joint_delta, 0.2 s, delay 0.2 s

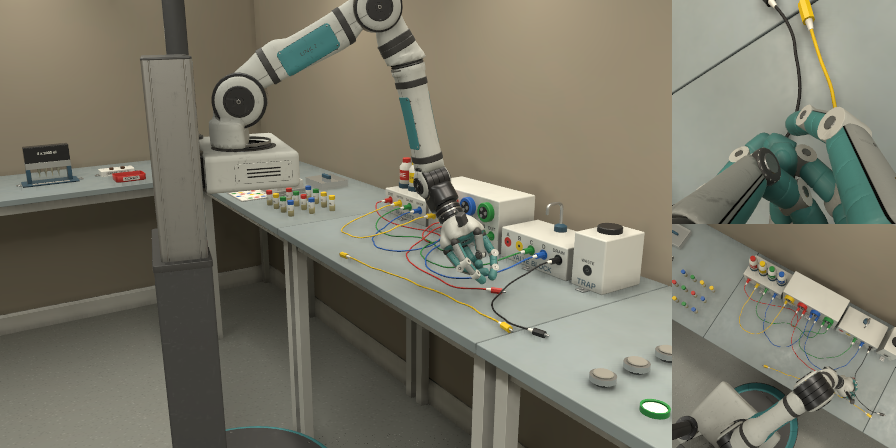R joints 12 52 115 -109 35 -18, 542 -242 62, 24 -61 -76, -27 71 -65, 19, tips 0 31 93, 15 -5 147, -3 -8 132, 7 -12 111, -15 -5 147. Torso joints 767. Base. Camera -125 -1477 578, 25 93 -27, 96 -27 -3

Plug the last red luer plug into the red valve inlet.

R454481577267505595504t500498507i500500499m499499499r506494483l500500500 B500500500
